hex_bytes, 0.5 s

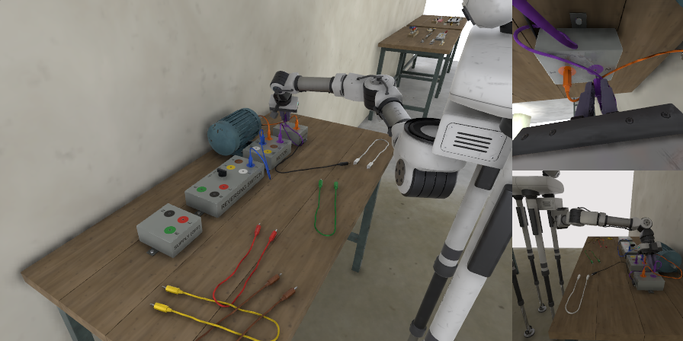R 127 546 1339, 16 82 54, -96 0 28, 12. Base. Camera 646, 0 52 86, 100 0 0

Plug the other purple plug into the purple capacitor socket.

85A81C7AD7EA7F980FFF9800800800
